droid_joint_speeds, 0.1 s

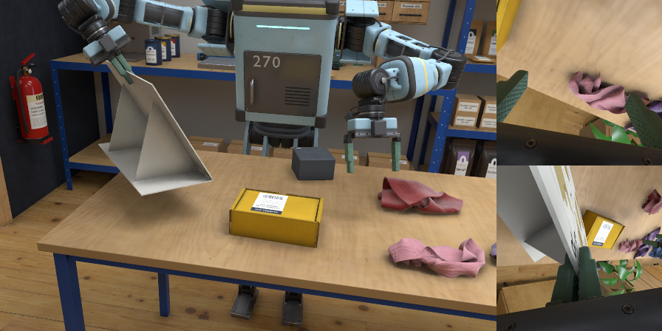R joints 126 56 -112 70 139 -84 -26, 531 -349 348, -3 60 -80, -58 64 50, 3. L joints 88 49 -81 100 58 -82 73, 551 289 172, 34 13 -93, -35 94 0, 110. Torso joints 486. Base. Camera 1585 145 571, -91 -15 -38, -18 98 3

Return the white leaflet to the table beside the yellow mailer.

[0.05, -0.21, 0.00, 0.15, 0.09, -0.22, -0.39, 1.00, 0.04, 0.02, 0.02, 0.04, 0.01, -0.03, 0.01, 0.00, -0.011, 0.000, 0.000, 0.00]
